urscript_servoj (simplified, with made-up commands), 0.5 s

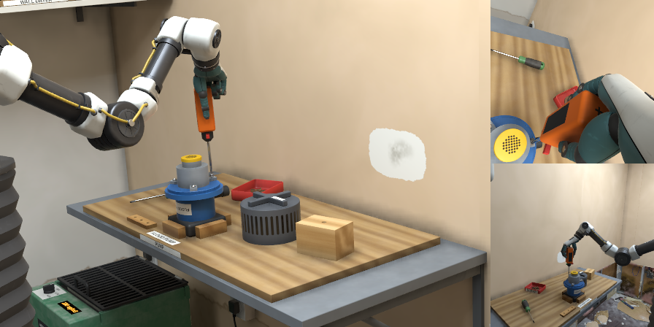R joints 50 18 80 33 -95 -21, 616 -307 306, 1 3 -100, 91 41 2, 35, tips 11 20 124, 24 69 125, 8 71 125, -10 43 56, -22 42 51. Torso joints 449. Base. Camera -1112 -1277 640, 87 44 -23, 43 -90 -7
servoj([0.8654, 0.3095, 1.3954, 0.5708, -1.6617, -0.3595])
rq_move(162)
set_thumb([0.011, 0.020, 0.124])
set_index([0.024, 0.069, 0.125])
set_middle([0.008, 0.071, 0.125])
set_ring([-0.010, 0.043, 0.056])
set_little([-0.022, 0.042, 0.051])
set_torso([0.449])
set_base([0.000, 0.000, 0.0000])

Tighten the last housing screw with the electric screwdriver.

servoj([0.8505, 0.3078, 1.3908, 0.5635, -1.6561, -0.3492])
rq_move(202)
set_thumb([0.019, 0.062, 0.108])
set_index([0.021, 0.050, 0.119])
set_middle([0.005, 0.050, 0.117])
set_ring([-0.011, 0.042, 0.056])
